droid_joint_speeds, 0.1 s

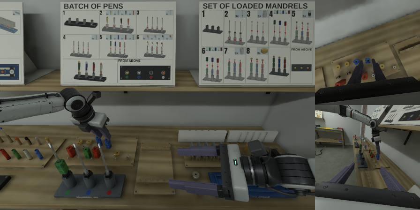R joints 115 52 -143 122 -131 -19 31, 423 -35 1000, 23 91 -34, 97 -25 0, 100. L joints 98 47 -109 84 86 -58 31, 617 285 914, 36 -6 -93, -16 -99 0, 33. Torso joints 373. Base. Head 4 31. Camera 160 6 1366, 85 6 -52, 7 -100 0

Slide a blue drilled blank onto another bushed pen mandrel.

[0.00, 0.00, 0.00, 0.00, 0.00, 0.00, 0.00, 0.22, -0.05, -0.09, 0.01, -0.13, 0.02, 0.01, -0.05, 0.74, 0.000, 0.000, 0.000, 0.00, 0.00, 0.00]
